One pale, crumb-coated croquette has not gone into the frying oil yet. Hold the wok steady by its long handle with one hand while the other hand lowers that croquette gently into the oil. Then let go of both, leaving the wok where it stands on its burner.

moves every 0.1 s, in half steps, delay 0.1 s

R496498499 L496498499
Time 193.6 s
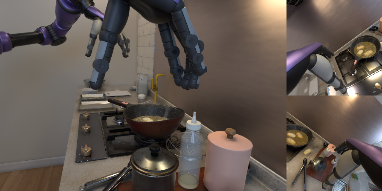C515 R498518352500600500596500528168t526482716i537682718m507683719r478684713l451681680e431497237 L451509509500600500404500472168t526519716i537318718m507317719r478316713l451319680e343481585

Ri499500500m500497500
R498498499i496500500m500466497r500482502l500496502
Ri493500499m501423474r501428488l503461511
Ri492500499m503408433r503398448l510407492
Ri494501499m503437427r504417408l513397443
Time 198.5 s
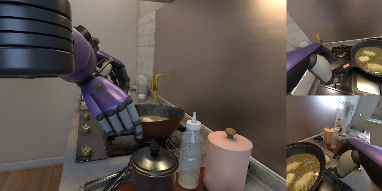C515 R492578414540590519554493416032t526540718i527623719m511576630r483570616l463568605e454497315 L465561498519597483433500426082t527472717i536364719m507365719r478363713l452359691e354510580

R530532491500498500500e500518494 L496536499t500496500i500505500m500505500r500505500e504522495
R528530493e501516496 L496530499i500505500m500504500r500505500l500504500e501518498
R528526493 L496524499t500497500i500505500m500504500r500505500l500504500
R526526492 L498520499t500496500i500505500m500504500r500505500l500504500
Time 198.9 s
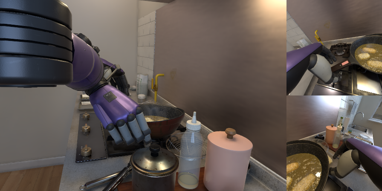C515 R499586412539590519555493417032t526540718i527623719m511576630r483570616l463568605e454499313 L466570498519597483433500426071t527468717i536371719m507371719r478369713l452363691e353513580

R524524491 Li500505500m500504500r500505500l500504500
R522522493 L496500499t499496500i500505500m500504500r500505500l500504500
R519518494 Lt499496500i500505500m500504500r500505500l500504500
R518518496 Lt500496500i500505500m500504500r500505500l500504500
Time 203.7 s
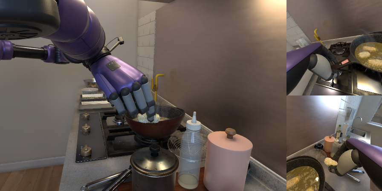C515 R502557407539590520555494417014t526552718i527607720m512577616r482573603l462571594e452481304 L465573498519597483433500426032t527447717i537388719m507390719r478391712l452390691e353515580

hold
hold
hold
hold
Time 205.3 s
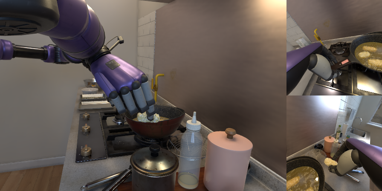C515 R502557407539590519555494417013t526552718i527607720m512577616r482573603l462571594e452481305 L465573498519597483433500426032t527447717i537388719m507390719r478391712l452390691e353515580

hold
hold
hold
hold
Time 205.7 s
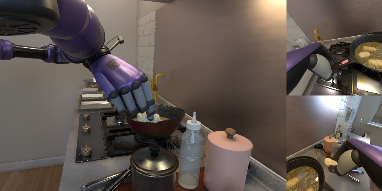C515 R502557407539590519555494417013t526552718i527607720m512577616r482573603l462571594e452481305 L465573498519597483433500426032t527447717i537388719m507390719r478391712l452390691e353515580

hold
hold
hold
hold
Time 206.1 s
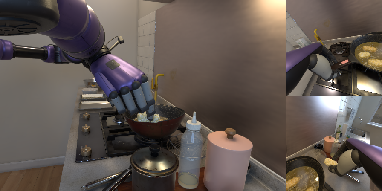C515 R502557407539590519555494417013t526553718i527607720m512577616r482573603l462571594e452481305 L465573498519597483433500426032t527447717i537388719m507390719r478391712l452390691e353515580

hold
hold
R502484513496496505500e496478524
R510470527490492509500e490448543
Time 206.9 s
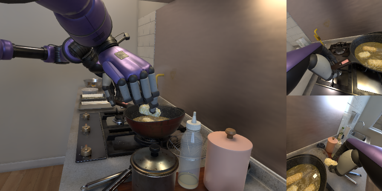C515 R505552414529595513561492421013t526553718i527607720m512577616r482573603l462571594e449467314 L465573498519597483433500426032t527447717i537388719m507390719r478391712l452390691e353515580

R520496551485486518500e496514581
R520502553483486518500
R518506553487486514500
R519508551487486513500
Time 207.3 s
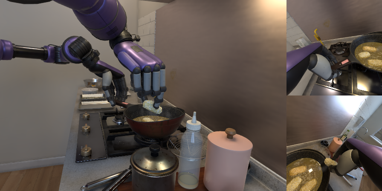C515 R508551424511599502570493429013t526553718i527607720m512577616r482573603l462571594e446465330 L466573498519597483433500426032t527447717i537388719m507390719r478391712l452390691e353515580

R518512546488486511500
R515520543490486509500
R512532538491488508500
R512542532492490506500e491574571
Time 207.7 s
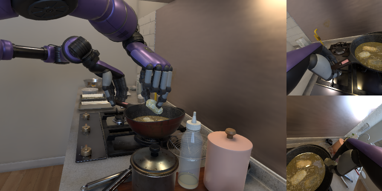C515 R512554434497600491577497436013t526553718i527607720m512577616r482573603l462571594e443470348 L466573498519597483433500426032t527447717i537388719m507390719r478391712l452390691e353515580

R507550523495492502500e498588554
R504554514498494499500e501584534
R500552506
R499546504501498496500
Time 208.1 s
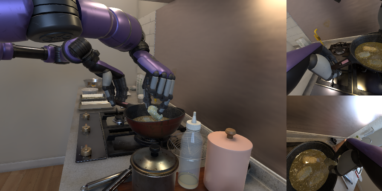C515 R514563439490598484581498441013t526553718i527607720m512577616r482573603l462571594e442482359 L466573498519597483433500426032t527447717i537388719m507390719r478391712l452390691e353515580

R497542503501498498500
R497538503
R497534501e497552522 Le509506492
R496526499e497554522
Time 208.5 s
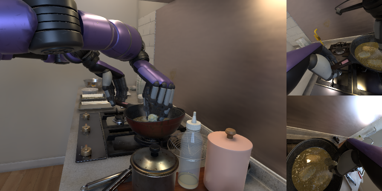C515 R514573440491598483581498442013t526553718i527607720m512577616r482573603l462571594e443489360 L466573498519597483433500426032t527447717i537388719m507390719r478391712l452390691e353515580

R494524498
R496520499
R496518499
R496512499
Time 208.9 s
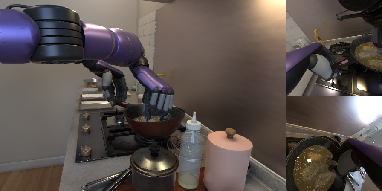C515 R514579441491598484581498442013t526553718i527607720m512577616r482573603l462571594e443495359 L466573498519597483433500426032t527447717i537388719m507390719r478391712l452390691e353515580

R496504499
hold
hold
hold
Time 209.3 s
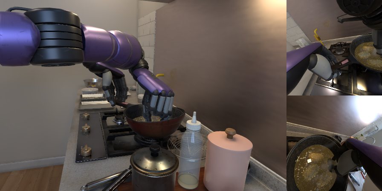C515 R515580441492598484581497442013t526553718i527607720m512577616r482573603l462571594e443496359 L466573498519597483433500426032t527447717i537388719m507390719r478391712l452390691e353515580

hold
R497498497
hold
hold
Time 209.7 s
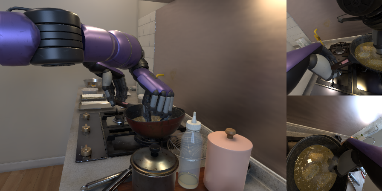C515 R515580440492598484581497442013t526553718i527607720m512577616r482573603l462571594e444496359 L466573498519597483433500426032t527447717i537388719m507390719r478391712l452390691e353515580

hold
R496500499
Rt500502499i500499499m500499502r500500502l501500502
Rt500495500i499508500m499499508r500497505l501499503
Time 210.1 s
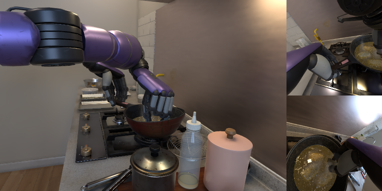C515 R515580440492598484581497442013t526553718i527607720m512577616r482573603l462571594e444496359 L466573498519597483433500426032t527447717i537388719m507390719r478391712l452390691e353515580

Rt500490500i499514500m499501508r501495507l502496506
Rt500490500i499514500m499501507r500496506l501496506
Rm500500504r500500504
Ri500503500m500500503r500501503l500500503
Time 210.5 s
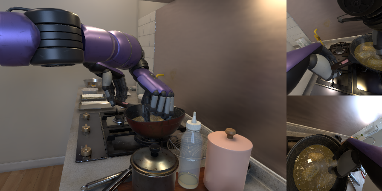C515 R515580440492598484581497442028t526544718i527619720m511578625r483568611l463567600e444496359 L466573498519597483433500426032t527447717i537388719m507390719r478391712l452390691e353515580

Rm500499503
Rt501500500r499501502l500501502
Rm500499502r499501502l500501502
hold
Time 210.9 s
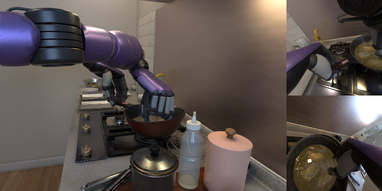C515 R515580440492598484581497442032t526541717i527623720m511576629r483569614l463567603e444496359 L466573498519597483433500426032t527447717i537388719m507390719r478391712l452390691e353515580

Rr500501501
hold
R496496499 Lt500488497i499506499
R496482499 Lt500495499i500502500m500502500r500501500
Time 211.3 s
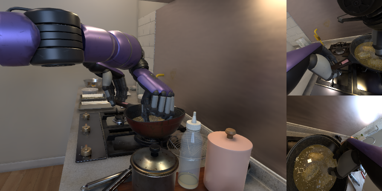C515 R515580440492598484581497442032t526541717i527623720m511576630r483570616l462568604e444496359 L466573498519597483433500426032t527447717i537388719m507390719r478391712l452390691e353515580

R496464499 Lt500501500i500499500m500499500r500499500l500499500
R496442499 Lt500502500i500498500m500498500r500498500l500498500
R494426498 L496496499t500503500i500497500m500497500r500496500l500496500
R491414495e487468521 L496482499t500504500i500496500m500496500r500495500l500495500
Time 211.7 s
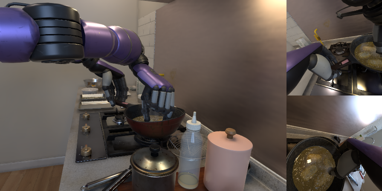C515 R515574440492598484581497442032t526541717i527623720m511576630r483570616l462568604e444493358 L466573498519597483433500426035t527449718i536387719m507388719r478390713l452389691e353515580

R487408489e487458519 L496462499t500511500i500489500m500489500r500486500l501485500
R474408476e494460498 L494440498t500517500i500483500m500482500r500480500l500478500
R457416464e498444480 L490426499i500487500
R443438451e496424463 L472422501
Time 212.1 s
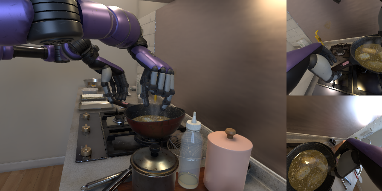C515 R512555438493599484581497442032t526541717i527623720m511576630r483570616l462568604e443481355 L465566498520597483433500426059t526461718i536375719m507376719r478375713l452372692e353512580

R437456445499500504500e490414461 L450428504
R438466445e486422468 L436438508
R443470449e480428478 L432454508
R450476455e481446487 L436466508
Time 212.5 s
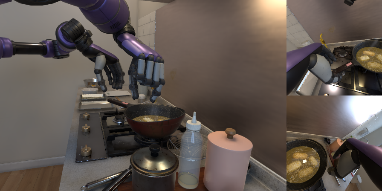C515 R500545427495599486582496443032t526541717i527623720m511576630r483570616l462568604e443460340 L456550499520596483433501426073t526468718i536368719m507368719r478367713l452364691e349505583

R455480459e491474490 L442472508
R461482466e500496494 L451476507
R468486470e503504497 L461480504
R481492483e506512508 L476486502
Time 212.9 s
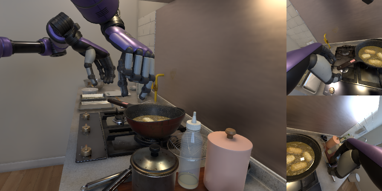C515 R490540418494599485582496442032t526541717i527623720m511576630r483570616l462568604e439448331 L444544501521596483433501426074t526468718i536368719m507368719r478367713l452364691e343502588

R491498495 L489494501
hold
hold
R496498499
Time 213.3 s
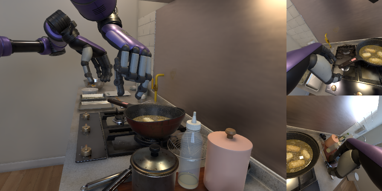C515 R488540416492599485582497442032t526541717i527623720m511576630r483570616l462568604e439447329 L441543501520597483433501426074t526468718i536368719m507368719r478367713l452364691e341500588

hold
R494496498 L497496497
R496496499 L497496497
L497496497
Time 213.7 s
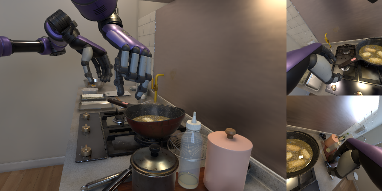C515 R487539416492598484581497442032t526541717i527623720m511576630r483570616l462568604e439447330 L441542501519597483433500426074t526468718i536368719m507368719r478367713l452364691e341500588

hold
hold
hold
hold
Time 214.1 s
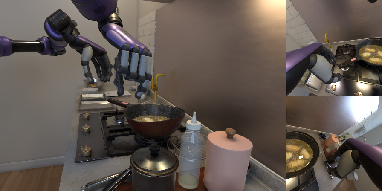C515 R487539416492598484581498442032t526541717i527623720m511576630r483570616l462568604e439447329 L441542501519597483433500426074t526468718i536368719m507368719r478367713l452364691e342500588

hold
hold
hold
hold
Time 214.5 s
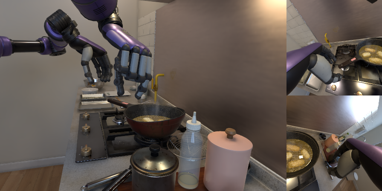C515 R488539416492598484581498442032t526541717i527623720m511576630r483570616l462568604e439447330 L441542501519597483433500426074t526468718i536368719m507368719r478367713l452364691e342500588

hold
hold
hold
hold
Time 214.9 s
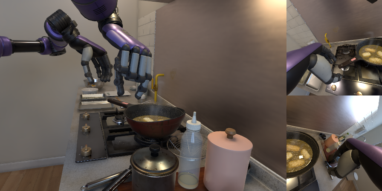C515 R488539416492598484581498442032t526541717i527623720m511576630r483570616l462568604e439447330 L441542501519597483433500426074t526468718i536368719m507368719r478367713l452364691e342500588

hold
hold
hold
hold
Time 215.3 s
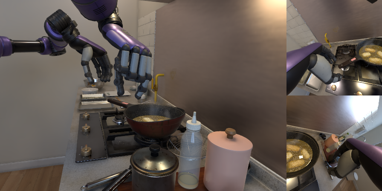C515 R488539416492598484581498442032t526541717i527623720m511576630r483570616l462568604e439447330 L441542501519597483433500426074t526468718i536368719m507368719r478367713l452364691e342500588

hold
hold
hold
hold
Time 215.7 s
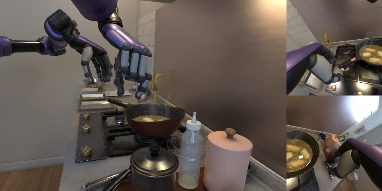C515 R488539416492598484581498442032t526541717i527623720m511576630r483570616l462568604e439447330 L441542501519597483433500426074t526468718i536368719m507368719r478367713l452364691e342500588

hold
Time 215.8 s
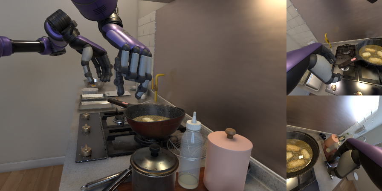C515 R488539416492598484581498442032t526541717i527623720m511576630r483570616l462568604e439447330 L441542501519597483433500426074t526468718i536368719m507368719r478367713l452364691e342500588

hold
hold
hold
hold
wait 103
done
